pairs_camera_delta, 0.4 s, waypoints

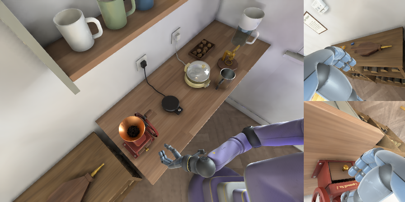R 59 233 710, -67 -56 50, -39 83 41, 32, tips 17 17 106, 26 64 107, 7 64 107. L 38 338 389, 6 48 88, 100 -4 -4, 83, tips 17 11 104, 26 -92 107, 7 -92 107. Camera 857, -5 -48 -88

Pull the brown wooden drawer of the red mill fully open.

R: position x=-33 y=+43 z=+24 rotation rx=-13.0 ry=-2.1 rz=+10.2 grip=+1 thumb thumb_x=+0 thumb_y=+0 thumb_z=+0 index index_x=+0 index_y=+0 index_z=+0 middle middle_x=+0 middle_y=+0 middle_z=+0 | L: position x=+0 y=+0 z=+0 rotation rx=+0.0 ry=+0.0 rz=+0.0
